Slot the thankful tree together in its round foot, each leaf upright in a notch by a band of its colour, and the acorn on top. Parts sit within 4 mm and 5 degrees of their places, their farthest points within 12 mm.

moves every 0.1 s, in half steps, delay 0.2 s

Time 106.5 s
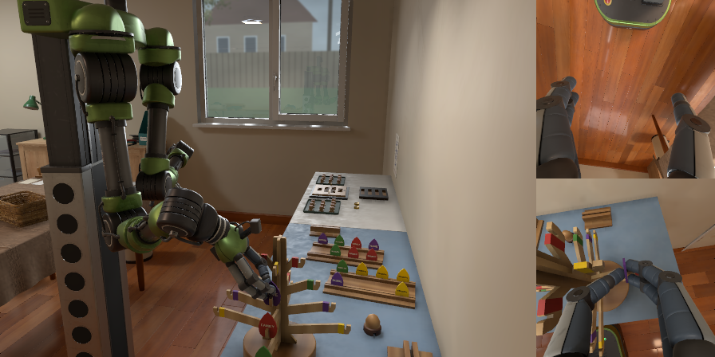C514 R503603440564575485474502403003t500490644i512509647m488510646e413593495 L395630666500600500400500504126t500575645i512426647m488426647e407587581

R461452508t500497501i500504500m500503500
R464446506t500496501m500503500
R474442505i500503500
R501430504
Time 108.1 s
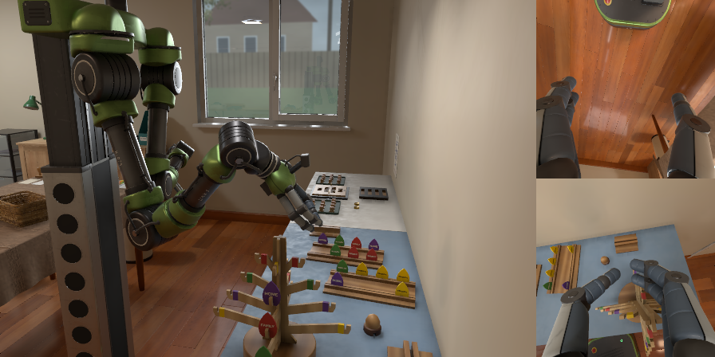C514 R532576465563576481471500404013t500484645i512515647m488515647e434589491 L395630666500600500400500504126t500575645i512426647m488426647e407587581

R579550626498504500500
R574558627
R572562627496502499500
R568566626496502499500
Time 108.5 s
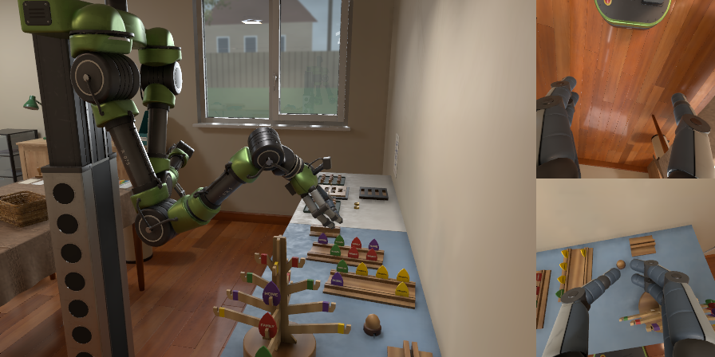C514 R547584487562575478468499405013t500484645i512515647m488515647e436589498 L395630666500600500400500504126t500575645i512426647m488426647e407587580

R564568627496504499500
R560572626
R556576625498504498500
R554580625
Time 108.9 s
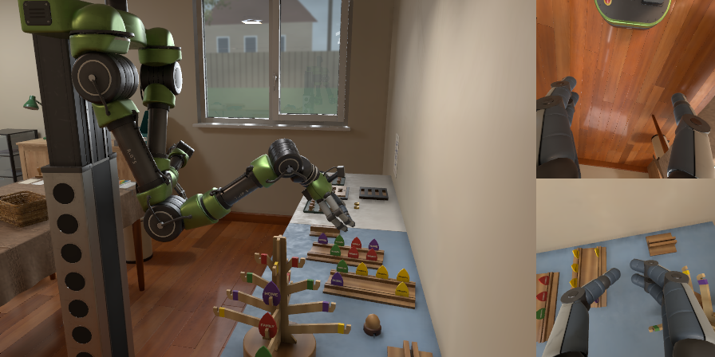C514 R558594506562575476467497406013t500484645i512515647m488515647e439588504 L395630666500600500400500504126t500575645i512426647m488426647e407587580

R551584622498504500500
R549588621
R545590619498504500500
R542594616
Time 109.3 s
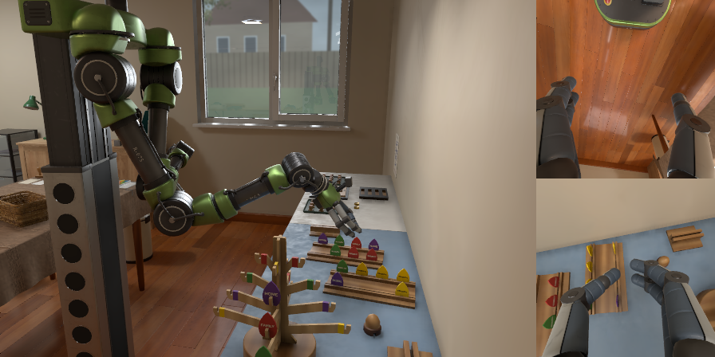C514 R565605523561575474465496406013t500484645i512515647m488515647e443586511 L395630666500600500400500504126t500575645i512426647m488426647e407587580

R537596609
R529596590
R520588568500500500500
R511574541
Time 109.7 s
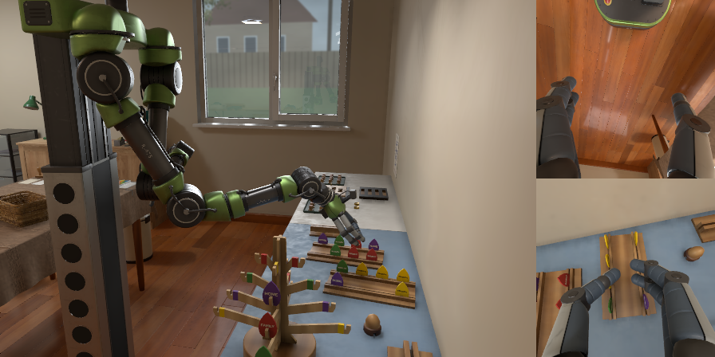C514 R572620541561574472463495407013t500484645i512515647m488515647e449582517 L395630666500600500400500504126t500575645i512426647m488426647e407587580

R503560521
R500540508
R498526500
hold
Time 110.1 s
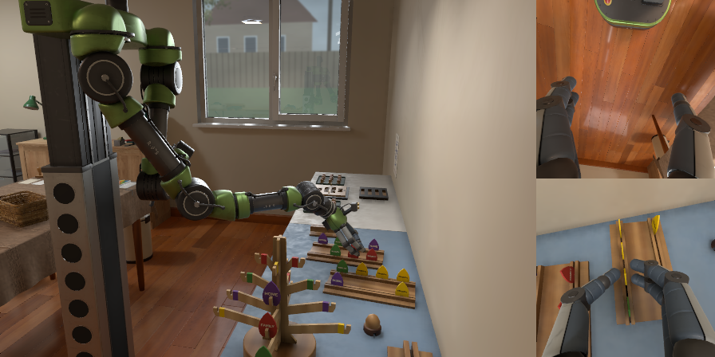C514 R574632548561574472463495407013t500484645i512515647m488515647e452580520 L395630666500600500400500504126t500575645i512426647m488426647e407587580

R498506498
hold
hold
hold
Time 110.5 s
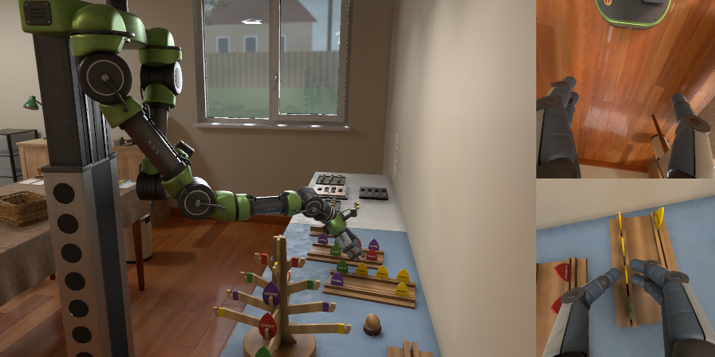C514 R574634548561574472463495407013t500484645i512515647m488515647e452580520 L395630666500600500400500504126t500575645i512426647m488426647e407587581

hold
hold
hold
R497498497
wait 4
R498508498500500498500
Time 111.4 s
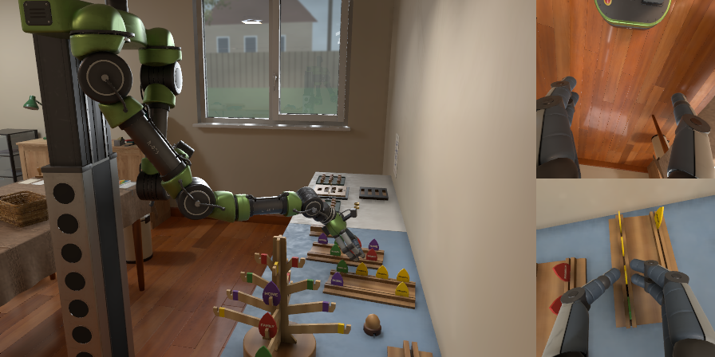C514 R574634548561574472463495407013t500484645i512515647m488515647e452580520 L395630666500600500400500504126t500575645i512426647m488426647e407587581

R499520496
R499538496
R499548496t500503500i500495500m500496500
R498548498t500504500m500495500
R498542498t500504500i500495500
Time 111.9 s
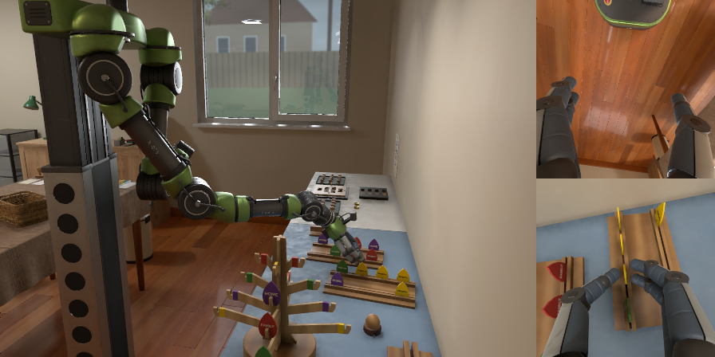C514 R574640547561574472463495407011t500485645i512513647m488513647e453580520 L395630666500600500400500504126t500575645i512426647m488426647e407587581

R498528500t500504500i500494500m500495500
Rt500504500i500494500m500495500
Rt500504500m500495500
R498498500t500501500i500498499m500499500
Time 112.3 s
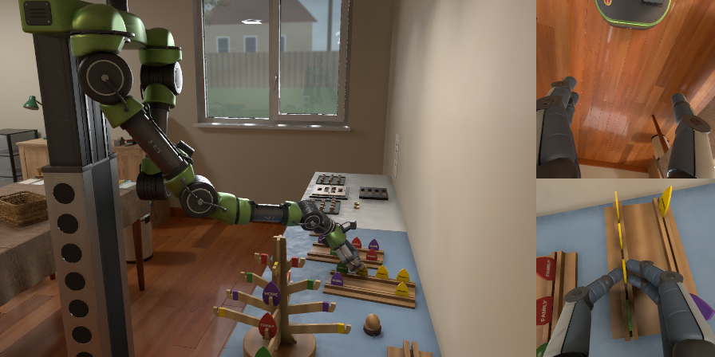C514 R574644547561574472463495407001t500490645i512507647m488508647e454579521 L395630666500600500400500504126t500575645i512426647m488426647e407587581

R498490500t500512494i500490495m500491496
R497478497t500524486i500480489m500482490
R495462495t500531478i500474484m500475484
R490448490t500529480m500476486
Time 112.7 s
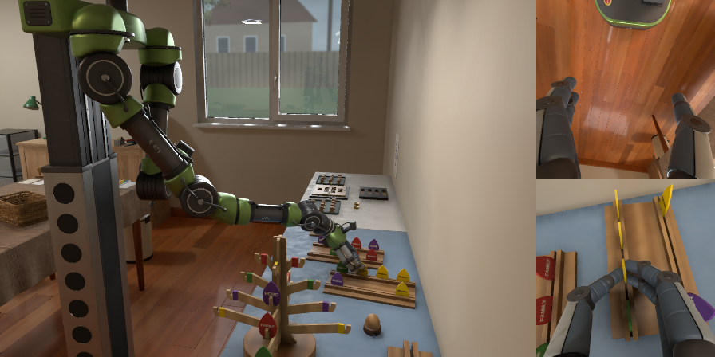C514 R574644547561574472463495407000t500491644i512506646m488506646e454579520 L395630666500600500400500504126t500575645i512426647m488426647e407587581

R477436472t500529481i500474485m500476486
R466426451
R449420427502500500500
R439414407
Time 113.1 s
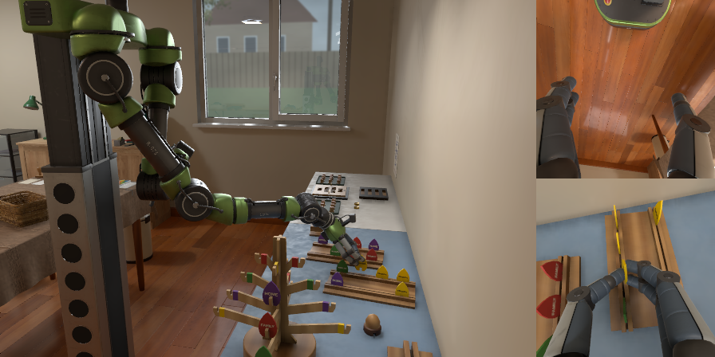C514 R572635544561574472463495407000t500493643i512506646m488506646e449582518 L395630666500600500400500504126t500575645i512426647m488426647e407587581

R432412393502498498500
R431414384502498498500
R432414381
R435416379502498500500
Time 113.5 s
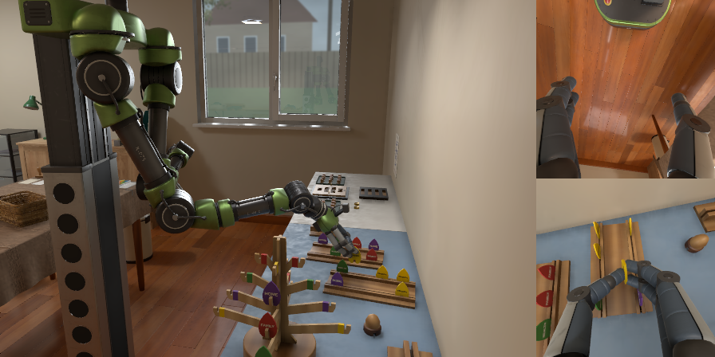C514 R563622529562574474464497407000t500493643i512506646m488506646e437588511 L395630666500600500400500504126t500575645i512426647m488426647e407587581

R437418376
R440418374502496500500
R443420371
R445420369
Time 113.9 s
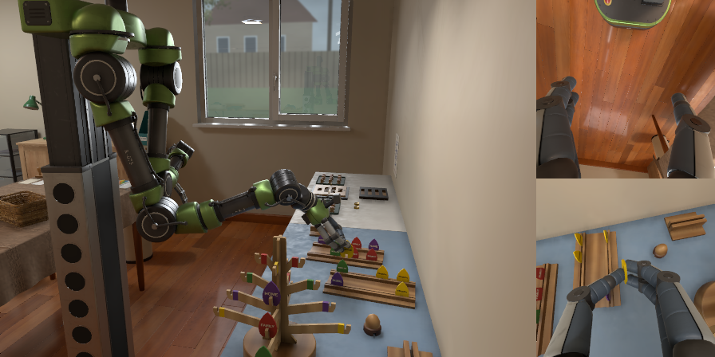C514 R553609510562575476466498406000t500493643i512506646m488506646e429591505 L395630666500600500400500504126t500575645i512426647m488426647e407587581

R447420369502498500500
R449422368t500528482i500473484m500475486
R449424368502498500500
R447426367502498500500
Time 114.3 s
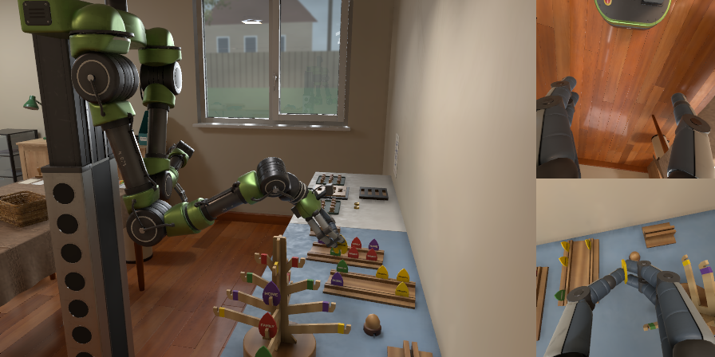C514 R545597490563575478467500406000t500493643i512506646m488506646e427591500 L395630666500600500400500504126t500575645i512426647m488426647e407587581

R441428370
R430432372502498500500
R419438377
R405444385502498500500
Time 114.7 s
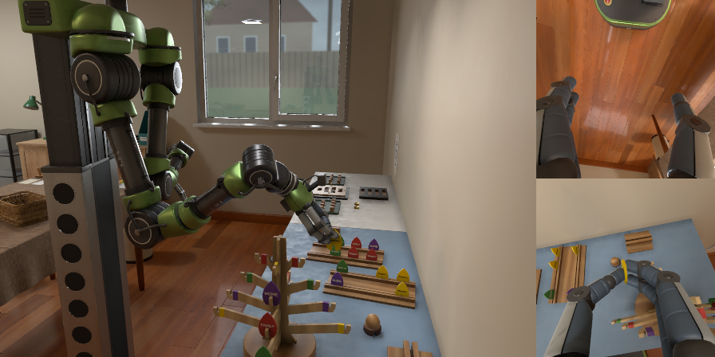C514 R537586470563575480468501405000t500493643i512506646m488506646e429590494 L395630666500600500400500504126t500575645i512426647m488426647e407587581

R390454394
R382464406502498500500
R380476422
R387488438500498502500
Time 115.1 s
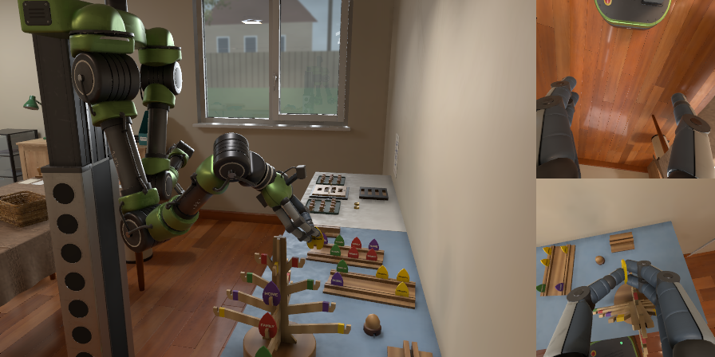C514 R522579452563575481469502405000t500493643i512506646m488506646e427590488 L395630666500600500400500504126t500575645i512426647m488426647e407587581

R409502459
R433514479
R460522497500500500500
R480528508
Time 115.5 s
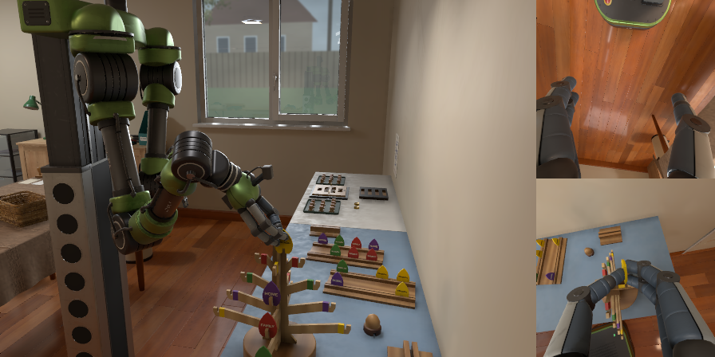C514 R507578444563575482470502405000t500493643i512506646m488506646e422591487 L395630666500600500400500504126t500575645i512426647m488426647e407587581

R492524510
R498518508
hold
R500506502
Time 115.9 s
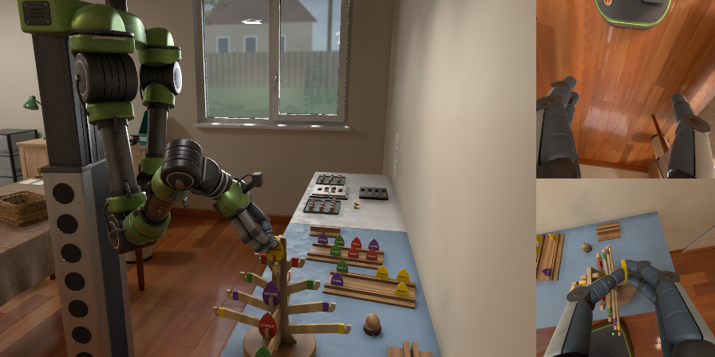C514 R504582445563575482470502405000t500493643i512506646m488506646e418592490 L395630666500600500400500504126t500575645i512426647m488426647e407587581

hold
hold
hold
hold
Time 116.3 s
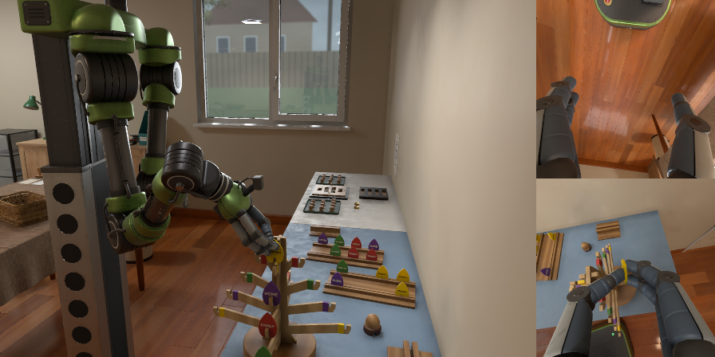C514 R505583445563575482470502405000t500493643i512506646m488506646e418592490 L395630666500600500400500504126t500575645i512426647m488426647e407587581

hold
Rt500527483i500473483m500475485
R497498503
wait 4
R500502502
R499504504498500502500
R499504504496502501500
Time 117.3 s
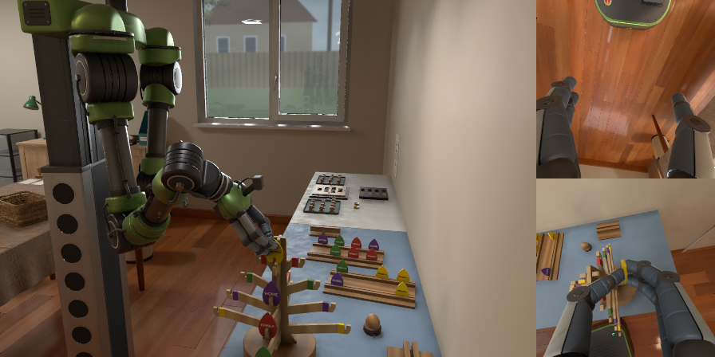C514 R505583445563575482470502405000t500493643i512506646m488506646e418592491 L395630666500600500400500504126t500575645i512426647m488426647e407587581

R499504506495502503500
R499504506496502501500
R501508506
R501510506
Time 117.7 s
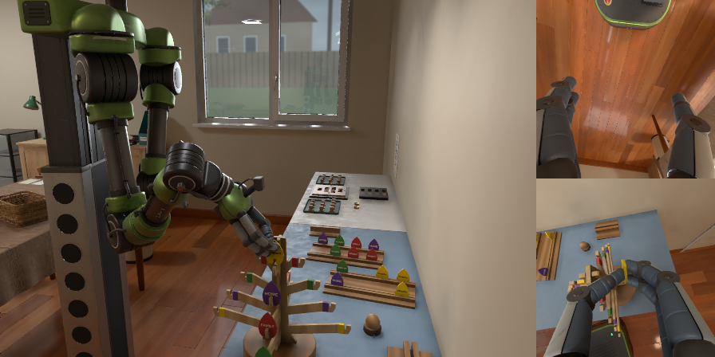C514 R505584446562576480469499405000t500493643i512506646m488506646e417592492 L395630666500600500400500504126t500575645i512426647m488426647e407587581

R501512506498500502500
R499512506496500501500
R499512506494500501500
R499512506494500501500
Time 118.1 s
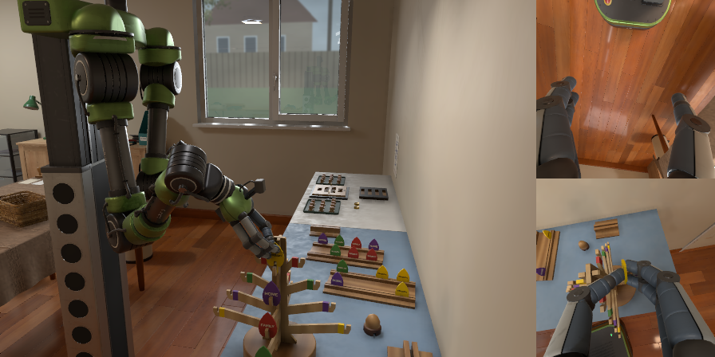C514 R505586447562576479469498405000t500493643i512506646m488506646e417593493 L395630666500600500400500504126t500575645i512426647m488426647e407587581

R499514506494500501500
R499514504494500501500
R499514504494500501500
R499514504496500501500
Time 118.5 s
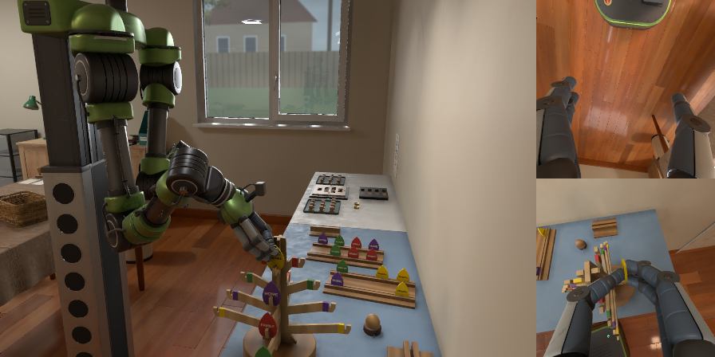C514 R505588447561575476469495405000t500493643i512506646m488506646e415593495 L395630666500600500400500504126t500575645i512426647m488426647e407587581

R498516502
R498514502
R498510502
R498506502
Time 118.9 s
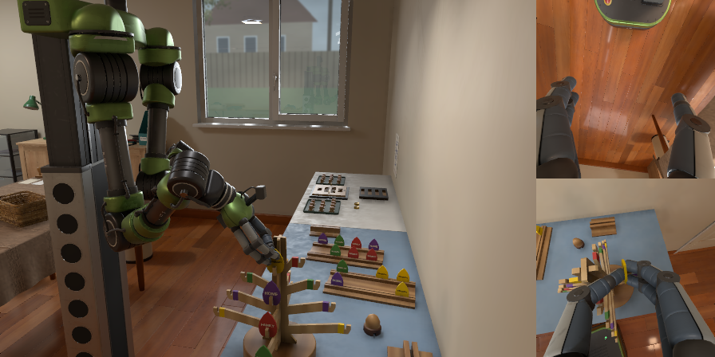C514 R505590448561575475469493405000t500493643i512506646m488506646e414593496 L395630666500600500400500504126t500575645i512426647m488426647e407587581

R500504500
hold
hold
hold
R498502502t500514493i500485493m500486493
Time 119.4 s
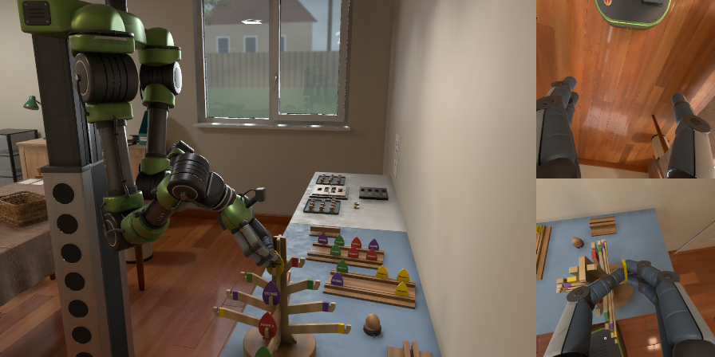C514 R505591448561575475469493405000t500493643i512505646m488506646e414593496 L395630666500600500400500504126t500575645i512426647m488426647e407587581

R498500502t500499500i500499500m500499500
R498500502506496499500t500499500i500501500m500501500
R498498500511490498500t500498500i500503500m500503500
R494492501t500498500i500503500m500503500
R485482501
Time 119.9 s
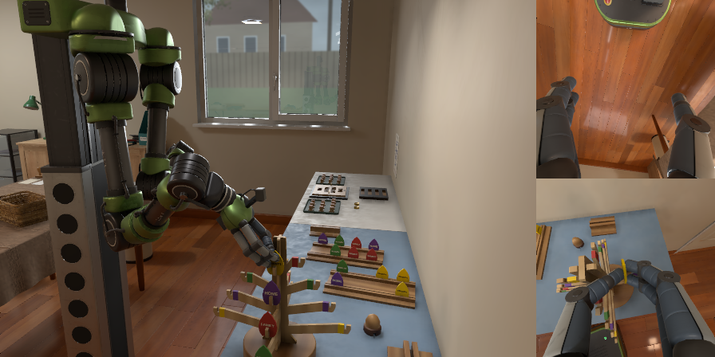C514 R505591448562575476470494405000t500490644i512507647m488508646e414593496 L395630666500600500400500504126t500575645i512426647m488426647e407587581

R472466504
R463450508t500497500i500505500m500504500
R464444513t500496501i500505500m500504500
R476442515500502498500t500497501m500504500
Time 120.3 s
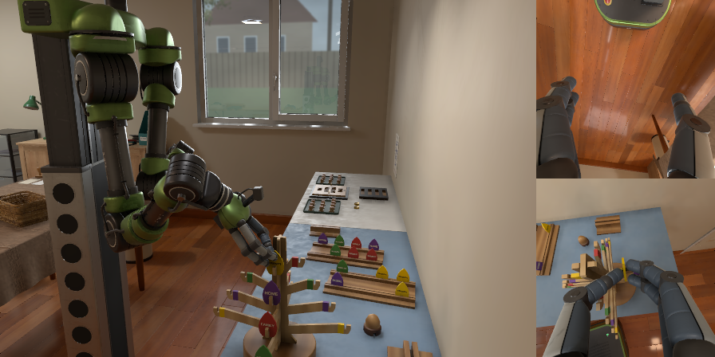C514 R503588448563575481473498404004t500488644i512509647m488510646e414593495 L395630666500600500400500504126t500575645i512426647m488426647e407587581

R501440523500506500500t500498501i500503500
R530436533498508500500
R558432546496512499500m500501500
R579432552496514499500
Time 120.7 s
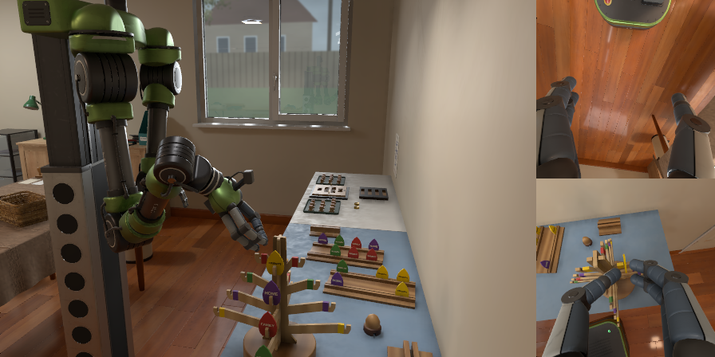C514 R501578451562575479471498404012t500485645i512515646m488514646e417593493 L395630666500600500400500504126t500575645i512426647m488426647e407587581

R582436553496514499500
R576444546496512499500
R558456535498508498500
R539468525
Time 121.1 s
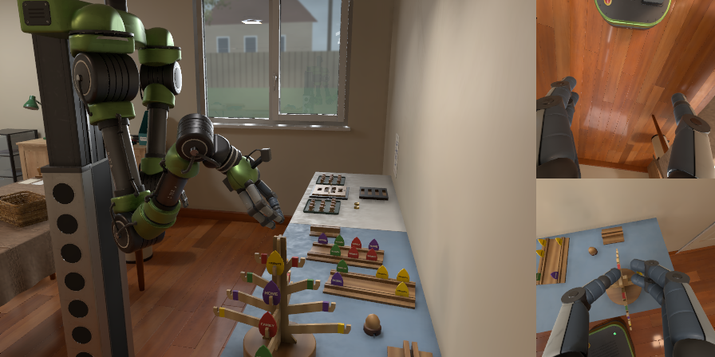C514 R511569458561575474465495406013t500485645i512515646m488515646e426590490 L395630666500600500400500504126t500575645i512426647m488426647e407587581

R521480515
hold
R501494504
hold
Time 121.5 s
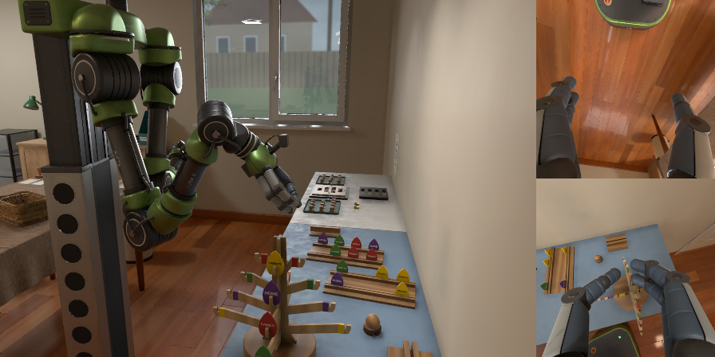C514 R518564461561574472462495407013t500485645i512515646m488515646e431589489 L395630666500600500400500504126t500575645i512426647m488426647e407587580

hold
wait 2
B502504500
B506510500
B512519500
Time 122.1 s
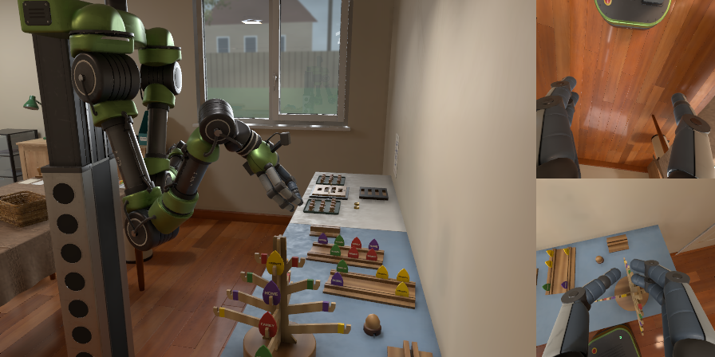C514 R518564462561574472463496407013t500485645i512515646m488515646e432589489 L395630666500600500400500504126t500575645i512426647m488426647e407587581

B517527500
B521534500
B525540499
B528546499
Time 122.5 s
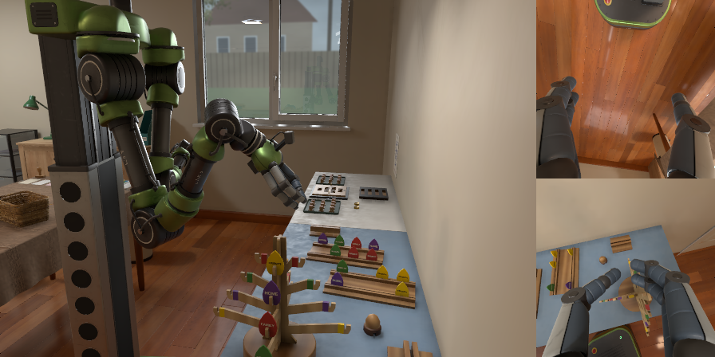C514 R524564471561574472463496407013t500485645i512515646m488515646e438589499 L402630676500600500400500504126t500575645i512426647m488426647e414588591

B531551499
B534556500
B536559500
B538562500
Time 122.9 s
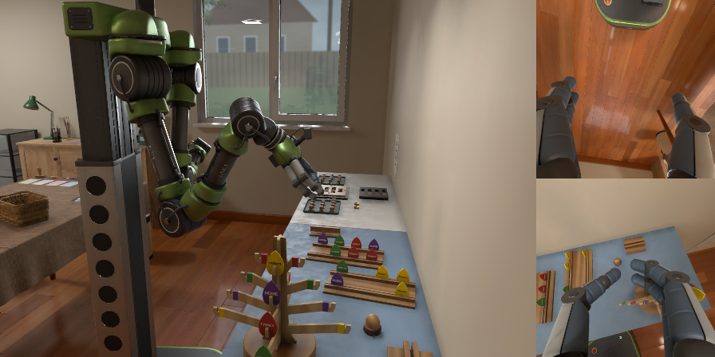C514 R535564488561574472462496407013t500485645i512515646m488515646e451589519 L413630693500600500400500504126t500575645i512426647m488426647e427587610

B539563499
B539563499
B538563499
B537561500
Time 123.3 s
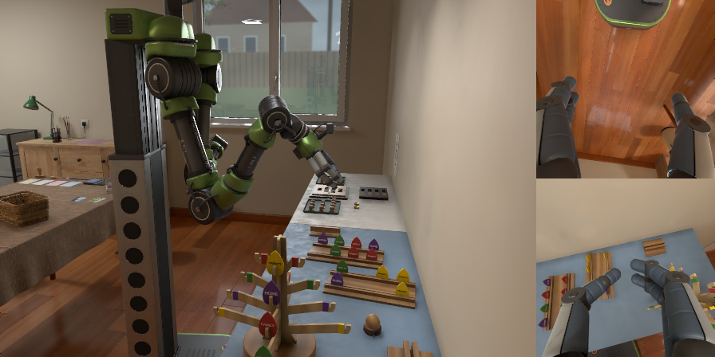C514 R554564516561574472462496408013t500485645i512515646m488515646e468589544 L432630721500600500400500504126t500575645i512426647m488426647e444587635

B536559500
B534555500
B531551499
B528545499
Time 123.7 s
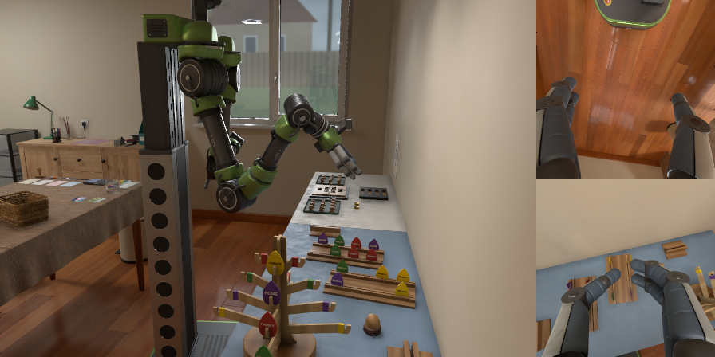C514 R568564538561574472462495408013t500485645i512515646m488515646e483589567 L446630742500600500400500504126t500575645i512426647m488426647e459587659

B525540500
B521533500
B516526500
B511518500
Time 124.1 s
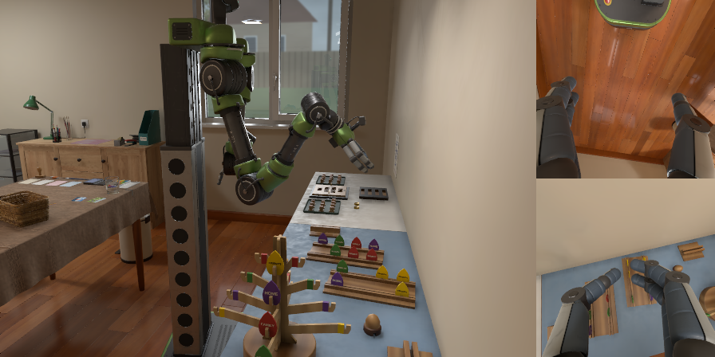C514 R581564557561574471462495408013t500485645i512515646m488515646e494589584 L460630761500600500400500504126t500575645i512426647m488426647e471587676

R495500495500500500500 B506510500
hold
hold
hold
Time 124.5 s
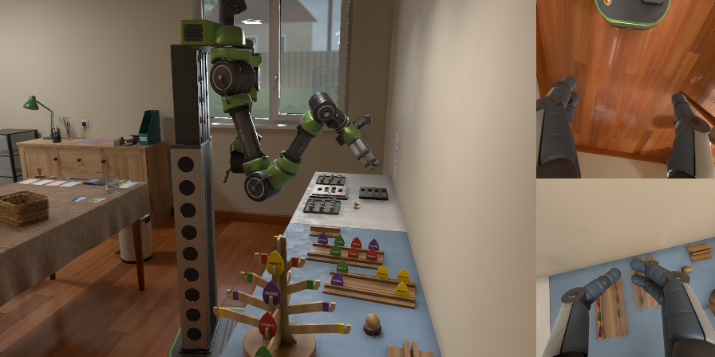C514 R584564562560574471462495408013t500485645i512515646m488515646e498589589 L463630767500600500400500504126t500575645i512426647m488426647e474587681

hold
hold
hold
hold
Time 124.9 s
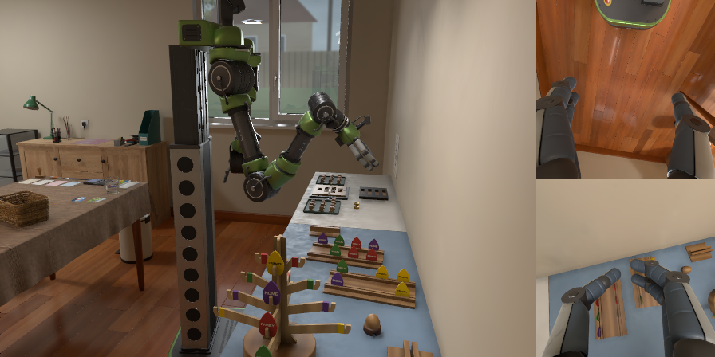C514 R584564560560574471462495408013t500485645i512515646m488515646e498589589 L463630765500600500400500504126t500575645i512426647m488426647e474587680

hold
hold
R499508494
R501520486
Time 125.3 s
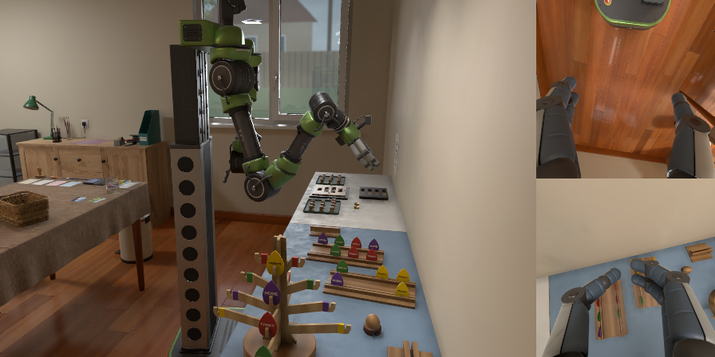C514 R584564561560574471462495408013t500485645i512515646m488515646e498589589 L463630766500600500400500504126t500575645i512426647m488426647e474587680

R505540470
R508558453
R513580433
R518598418
